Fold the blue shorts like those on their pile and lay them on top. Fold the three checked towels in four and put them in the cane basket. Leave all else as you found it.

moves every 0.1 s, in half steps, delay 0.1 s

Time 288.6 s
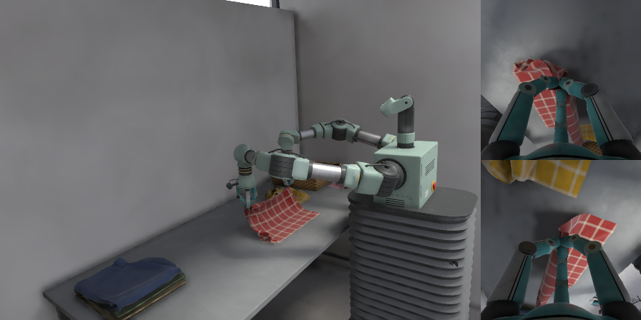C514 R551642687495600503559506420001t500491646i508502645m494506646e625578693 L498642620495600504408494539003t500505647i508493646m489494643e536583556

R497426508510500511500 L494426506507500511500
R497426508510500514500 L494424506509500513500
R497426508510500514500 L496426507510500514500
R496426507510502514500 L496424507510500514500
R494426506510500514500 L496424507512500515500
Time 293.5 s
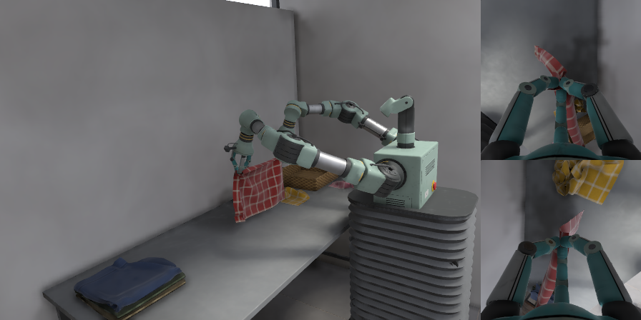C514 R545604692471593523554536424001t500491646i508502645m494506646e633558688 L492604625471593523413464535003t500505647i508493646m489494643e541569551

R510530495 L509530494
R513534491498500496500 L513532491
R517534487 L517534487498500499500e496512488
R521532485498500496500 L523532486498500496500
R533530478496500495500 L533530478494500494500
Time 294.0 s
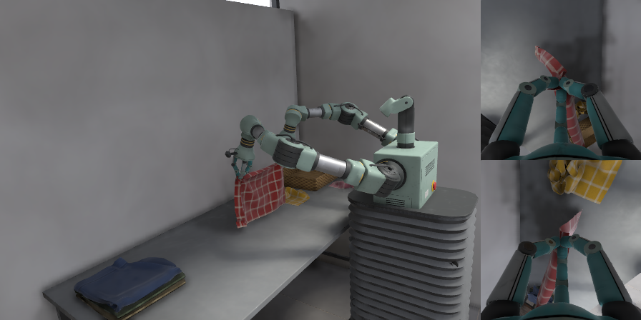C514 R547611691472593522554534423001t500491646i508502645m494506646e633560691 L493611623472593522413465536003t500505647i508493646m489494643e540572547

R541530472493500493500 L540528471494500491500
R548530464494500491500 L548528464494500491500
R549530462492500490500 L550530461494500491500
R549532462494500491500 L550532461494500491500
R548534464494500491500 L548534464494500491500
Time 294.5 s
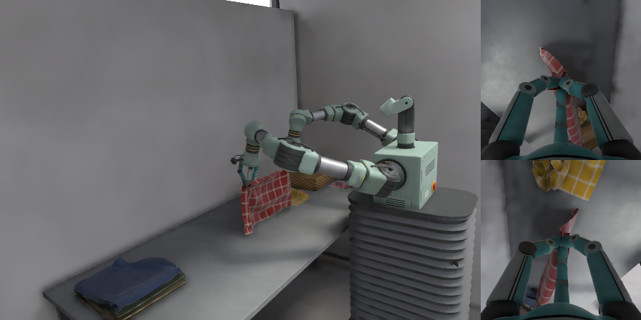C514 R555618685477596518556528422001t500491646i508502645m494506646e636561695 L501618617477595519412471537003t500505647i508493646m489494643e540574540

R547536466494500491500 L547536466494500491500
R547538466494500491500 L546536468494500491500
R546538465493500493500 L545538467493502493500
R545540467493500493500 L543538468493500493500
R543540468493500493500 L543540468493500493500
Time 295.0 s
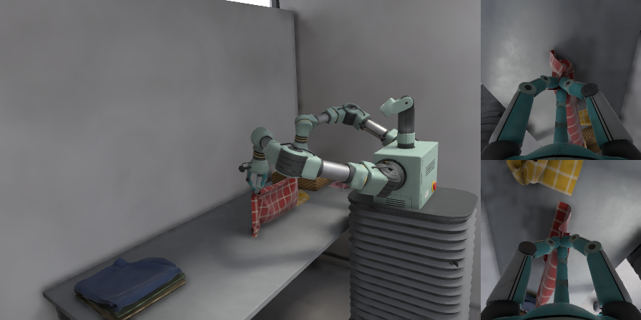C514 R564626677482597514557522421001t500491646i508502645m494506646e639563699 L510626610482597514410478538003t500505647i508493646m489494643e540577534

R543540468494500491500 L543540468494500491500
R542542470494500491500 L543542468494500491500
R542542470494500491500 L541542469495500492500
R542544470493500493500 L541544469495500492500
R541544469494500494500 L541544469495500492500
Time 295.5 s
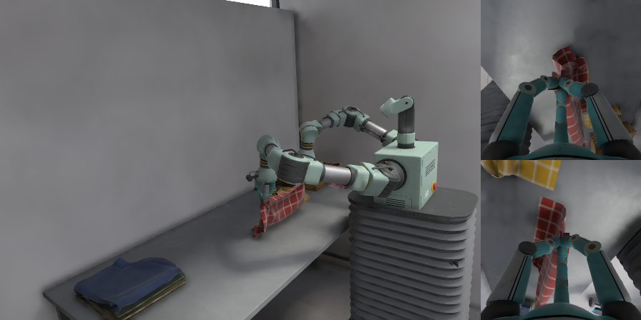C514 R572635671488599510558515420001t500491646i508502645m494506646e639567702 L518635604487599510409484539003t500505647i508493646m489494643e541582528

R541546469494500494500 L542544470494500491500
R540546471495500492500 L540544471494500494500
R541546472495500492500 L540544471494500494500
R541546472495500492500 L540546471494502494500
R540546471494500494500 L540546471494500494500
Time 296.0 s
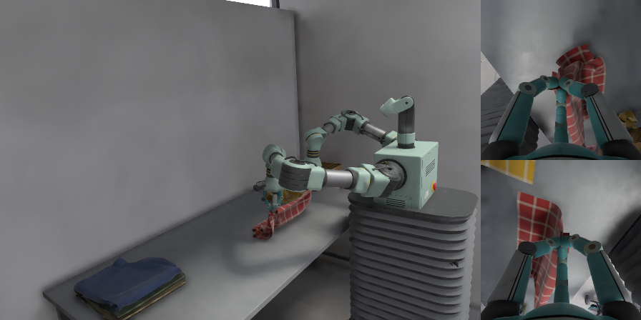C514 R580644665492599506559510420001t500491646i508502645m494506646e638572704 L526644597492599506409490539003t500505647i508493646m489494643e541587523

R540546471494500494500 L540546471494500494500
R540546471494500494500 L540546471496500495500
R540546471494500494500 L540544471497500493500
R540546471496500495500 L540546471497500493500
R540546471496500495500 L539546472494500494500
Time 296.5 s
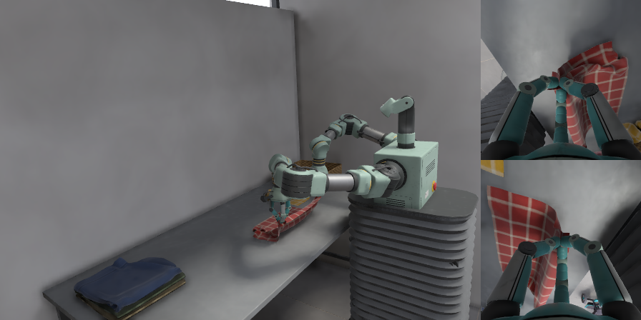C514 R587654659496600503559504420001t500491646i508502645m494506646e637578706 L533654591496600503408495540003t500505647i508493646m489494643e542592519

R539546472496500495500 L539546472496500495500
R539546472496500495500 L538546474496500495500
R535544475496500495500 L535542475496500495500e504514486
R532540475 L532540475
R529536480 L527534479
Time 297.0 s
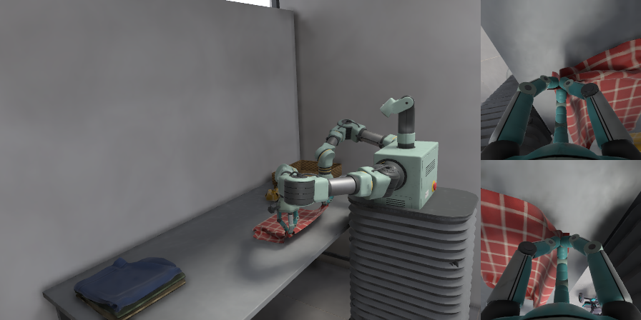C514 R594664653500600500559501420001t500491646i508502645m494506646e635585706 L540664586499600500408499540003t500505647i508493646m489494643e543596516

R525532483 L525532483
R523528486 L523528486
R518524486 L520524487
R516518489 L516518489
R513514491 L513512491
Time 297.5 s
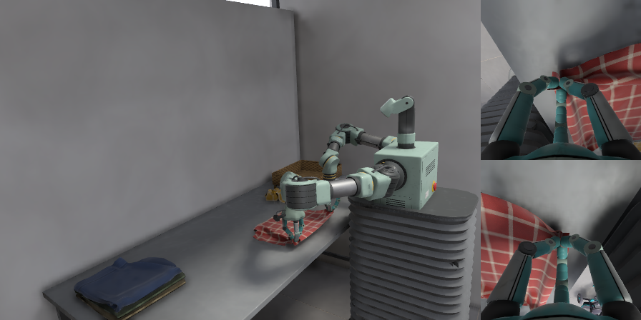C514 R598670650500600500559500420001t500491646i508502645m494506646e633589706 L545671582500600500408500540003t500505647i508493646m489494643e544599513

hold
R507504497
hold
L503498499
hold
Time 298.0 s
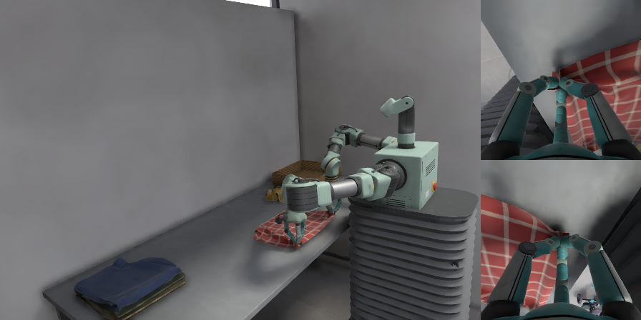C514 R600672649500600500560500420001t500491646i508502645m494506646e633590706 L546672581500600500408500540003t500505647i508493646m489494643e544599513

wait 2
R502498501
R502502501 L502502501
R502508501 L502508501
R503514499 L501512498
R503516499 L501514498
R503516499 L501514498
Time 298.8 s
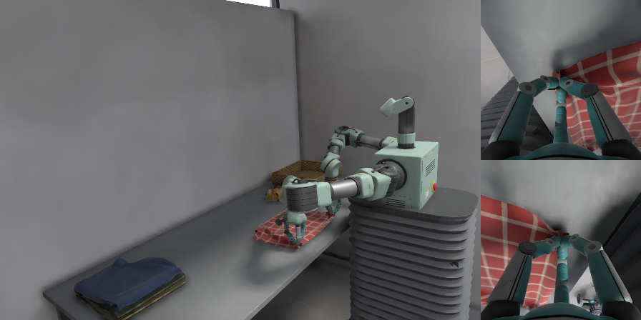C514 R599674649500600500559500420001t500491646i508502645m494506646e632591706 L546674581500600500408500540003t500505647i508493646m489494643e544600513

R503514499 L501514498
R503510499 L503510499
hold
R502498501 L503502499
hold
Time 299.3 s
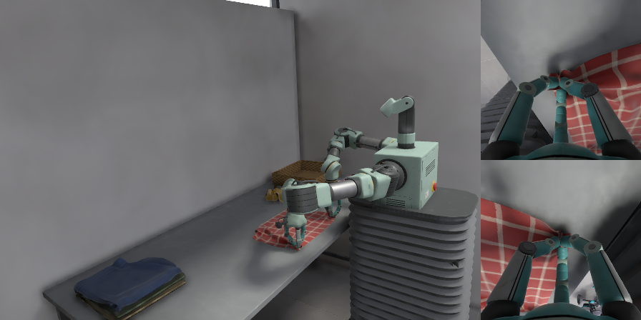C514 R599676649500600500559500420001t500491646i508502645m494506646e632593706 L545676581500600500408500540003t500505647i508493646m489494643e544601513

L503502499
R504498500
hold
R503500499
hold
hold
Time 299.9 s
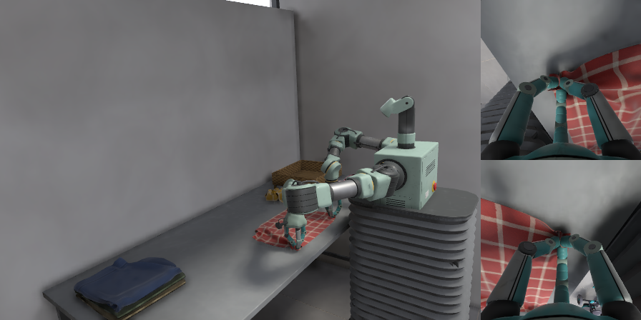C514 R600676649500600500559500420001t500491646i508502645m494506646e632593706 L545677581500600500408500540003t500505647i508493646m489494643e544601513

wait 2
L502500501
R502500501
hold
R502502501
hold
R504502500
hold
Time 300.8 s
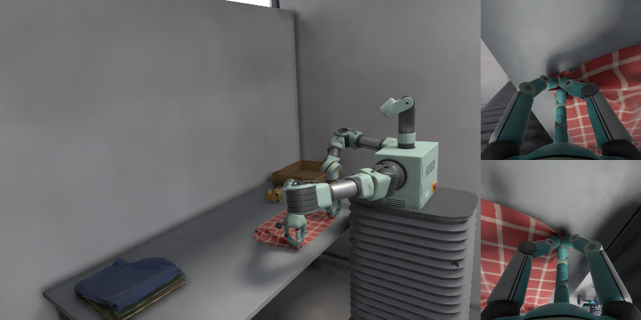C514 R599677649500600500559500420001t500491646i508502645m494506646e632594706 L545677581500600500408500540003t500505647i508493646m489494643e544601513

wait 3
Rt500529478i466483469m532479467 Lt500470476i466523466m529516475
Rt500510491i484493487m514489486 L499498497t500490490i483512485m514507490
Rt500484499i511508500m487505499 Lt500519498i510497498m491494501
R503500502t500474500i523516502m475512501 L498498496t500524500i523489501m481488504
Rt500472501i525518503m472515502 L498498496t500532501i525485502m479485504
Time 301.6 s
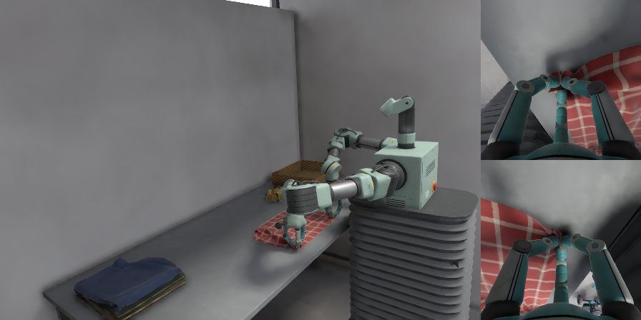C514 R600677649500600500559500420023t500478645i516508644m485509644e632594706 L545677581500600500408500540023t500519645i516491644m482490644e544601513

R506498501t500485501i517511502m482510502 L499498494t500518501i517490502m486491502
R506498501t500496501i506504501m494503501 L499498494t500509500
R506498501 L497498493t500501500i503498500m498499500
Rt500504499i494496499m506497499 L496498495t500498500i498501500m503502500
Rt500511497i486491496m514492496 L496498495t500493499i491506498m510506498
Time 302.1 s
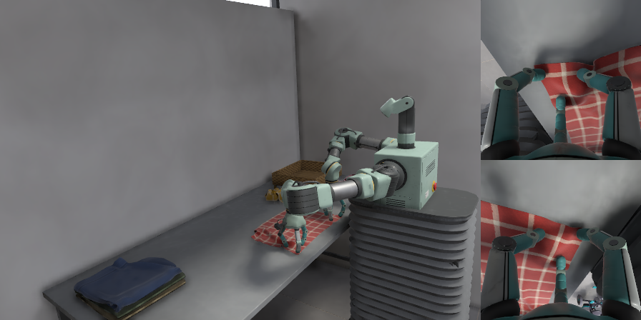C514 R600677649500600500559500420055t500464647i530518647m469518647e633594707 L544677580500600500408500540056t500537646i531482646m469482646e545601512

R506500501t500512497i485491495m515491495 L498500496t500487497i484510495m516510495
Rt500496501i505503501m495503501 L498500496t500488497i485509495m515509495
R506500501 L498500496t500505501i508495502m492495502
Rt500492502 L498500496t500510503m486492504
R503502502 L498500496
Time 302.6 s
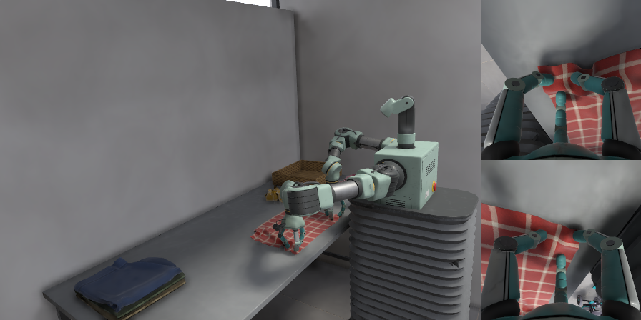C514 R601677649500600500559500420052t500465646i529516646m471517646e633594707 L543678579500600500408500540043t500530645i525486645m475485645e545602511

R505502503t500498501i503502501 L498502496t500507502i507496502m493496502
Rm498501501 L498502496i506497502m495497502
Ri503502501 L498502496t500506501i506497502m495497502
R506500501m498501501 L497502493t500506501i507496502
Rt500498500i504502501 L497500493t500505501m495497501
